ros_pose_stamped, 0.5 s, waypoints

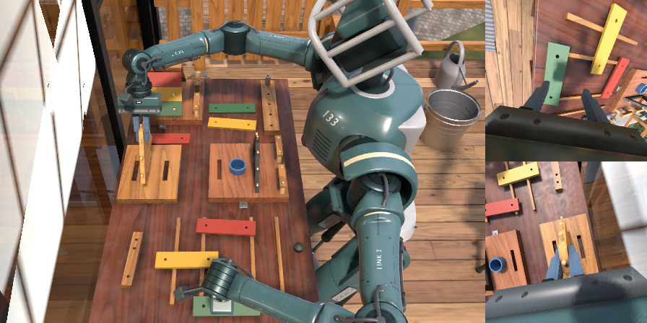R 589 -111 164, 0 39 -92, 100 1 0, 12. L 358 317 85, -1 -40 -92, -1 -92 40, 62. Base. Camera 337 874 1098, -2 -69 -72, -100 1 2
right_pose: {position: {x: 0.5890, y: -0.1114, z: 0.1640}, orientation: {x: -0.688, y: -0.698, z: -0.140, w: 0.139}}
right_gripper: {position: 0.0115}
left_pose: {position: {x: 0.3575, y: 0.3174, z: 0.0854}, orientation: {x: 0.979, y: -0.007, z: -0.002, w: 0.206}}
left_gripper: {position: 0.0624}
base: {forward: 0.0000, left: 0.0000, turn_left: 0.000}

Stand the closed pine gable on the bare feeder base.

right_pose: {position: {x: 0.3882, y: -0.1153, z: 0.1700}, orientation: {x: -0.688, y: -0.698, z: -0.139, w: 0.142}}
right_gripper: {position: 0.0066}
left_pose: {position: {x: 0.3573, y: 0.3172, z: 0.0855}, orientation: {x: 0.979, y: -0.007, z: -0.002, w: 0.205}}
